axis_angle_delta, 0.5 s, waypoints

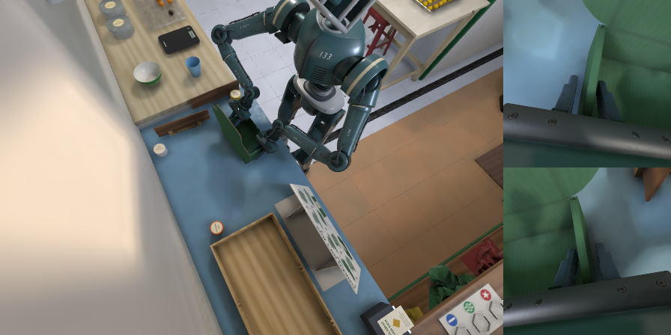R 435 -158 30, 63 -5 -77, -7 -100 2, 30. L 446 65 30, 64 -5 -77, -7 -100 1, 30. Base. Camera 777 457 1129, -23 -30 -93, -79 62 0

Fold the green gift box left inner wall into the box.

right position: 0.2 -0.1 0.9; rotation: -0.91 0.41 -0.05 4.0; gripper: 3.3
left position: 0.5 0.5 0.7; rotation: 0.97 0.24 0.03 3.8; gripper: 3.3
base: 0.0 0.0 0.0
